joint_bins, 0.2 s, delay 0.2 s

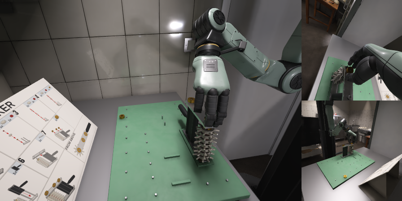R joints -3 7 119 38 -110 -56, 470 144 190, 0 0 -100, 22 98 0, 28, tips 20 33 149, 31 80 150, 8 80 150, -13 48 79. Torso joints 816. Base. Camera 631 481 422, 2 -89 -46, -100 0 -4

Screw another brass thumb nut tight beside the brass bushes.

128 127 128 127 129 130 34 128 127 128 128 126 128 128 127 128 128 128 128 128 128 128 128
